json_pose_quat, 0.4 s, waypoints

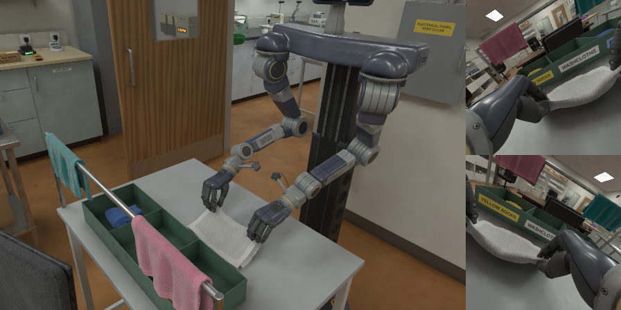R 414 -127 59, 37 20 -91, 93 0 38, 3, tips 16 36 124, 21 53 126, 4 54 125, -12 52 121, -27 49 108. L 414 59 60, 38 -21 -90, -92 0 -38, 2, tips 15 -38 124, 21 -54 126, 4 -55 125, -12 -47 121, -27 -50 109. Base. Camera 1069 623 794, -62 -63 -46, -73 68 4
{"right": {"position": [0.414, -0.127, 0.059], "rotation": [0.063, 0.676, 0.704, 0.206], "gripper": 0.003, "thumb": [0.016, 0.036, 0.124], "index": [0.021, 0.053, 0.126], "middle": [0.004, 0.054, 0.125], "ring": [-0.012, 0.052, 0.121], "little": [-0.027, 0.049, 0.108]}, "left": {"position": [0.414, 0.059, 0.060], "rotation": [0.064, -0.675, 0.704, -0.212], "gripper": 0.002, "thumb": [0.015, -0.038, 0.124], "index": [0.021, -0.054, 0.126], "middle": [0.004, -0.055, 0.125], "ring": [-0.012, -0.047, 0.121], "little": [-0.027, -0.050, 0.109]}, "base": [0.000, 0.000, 0.000]}

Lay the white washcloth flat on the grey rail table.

{"right": {"position": [0.379, -0.128, 0.039], "rotation": [0.064, 0.676, 0.704, 0.206], "gripper": 0.000, "thumb": [0.017, 0.052, 0.118], "index": [0.020, 0.042, 0.122], "middle": [0.004, 0.049, 0.123]}, "left": {"position": [0.378, 0.058, 0.040], "rotation": [0.074, -0.672, 0.704, -0.219], "gripper": 0.000, "thumb": [0.017, -0.052, 0.118], "index": [0.020, -0.044, 0.121], "middle": [0.004, -0.052, 0.123], "ring": [-0.012, -0.048, 0.121], "little": [-0.027, -0.051, 0.109]}}
